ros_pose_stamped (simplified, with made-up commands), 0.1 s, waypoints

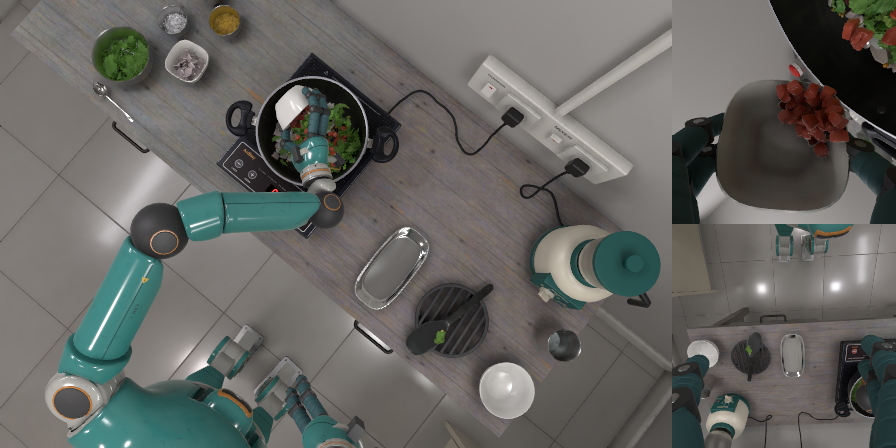R 353 -117 499, 0 0 -100, 0 100 0, 126, tips 0 -75 146, 12 74 147, -12 74 147. L 724 288 228, 56 78 -26, -68 25 -69, 81, tips 0 50 145, 12 -50 146, -12 -46 147. Camera 528 27 1213, 6 5 -100, 63 -78 0
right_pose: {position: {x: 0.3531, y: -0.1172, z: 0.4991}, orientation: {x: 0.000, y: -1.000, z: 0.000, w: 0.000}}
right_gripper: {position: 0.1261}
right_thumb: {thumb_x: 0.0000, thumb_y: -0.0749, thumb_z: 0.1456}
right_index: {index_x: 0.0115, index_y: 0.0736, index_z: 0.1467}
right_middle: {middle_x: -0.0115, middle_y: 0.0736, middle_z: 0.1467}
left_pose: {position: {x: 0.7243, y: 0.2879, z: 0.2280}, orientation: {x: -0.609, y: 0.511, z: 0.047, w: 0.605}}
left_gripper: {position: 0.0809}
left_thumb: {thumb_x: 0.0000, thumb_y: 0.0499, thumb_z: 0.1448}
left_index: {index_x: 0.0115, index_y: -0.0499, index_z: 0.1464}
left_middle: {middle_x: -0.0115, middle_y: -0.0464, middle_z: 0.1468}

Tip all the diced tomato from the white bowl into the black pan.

right_pose: {position: {x: 0.3529, y: -0.1173, z: 0.4991}, orientation: {x: 0.000, y: -1.000, z: 0.000, w: 0.000}}
left_pose: {position: {x: 0.7220, y: 0.2754, z: 0.2267}, orientation: {x: -0.545, y: 0.492, z: 0.093, w: 0.672}}
left_gripper: {position: 0.0665}
left_thumb: {thumb_x: 0.0000, thumb_y: 0.0212, thumb_z: 0.1418}
left_index: {index_x: 0.0115, index_y: -0.0198, index_z: 0.1416}
left_middle: {middle_x: -0.0115, middle_y: -0.0218, middle_z: 0.1435}
